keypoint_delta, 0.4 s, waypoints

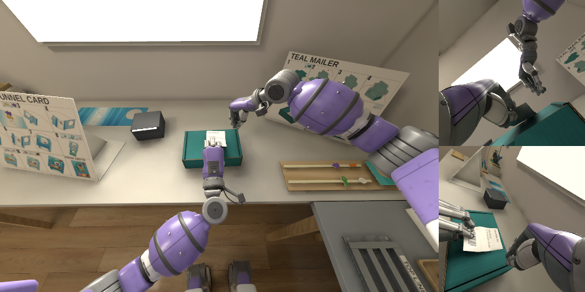R 67 408 400, -3 100 -4, -75 0 66, 0, tips 15 43 124, 21 53 126, 4 50 125, -12 51 122. L -12 427 317, -6 47 88, 3 88 -47, 0, tips 15 -42 123, 22 -52 125, 4 -54 124, -12 -50 120. Base. Camera 1329, 0 80 59, 100 0 0

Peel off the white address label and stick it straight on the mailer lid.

R426520488t500504499i500497499m500499499r500500500 L500503499501504498500496502t502484493i499511495m500506497r500501500 B500500500
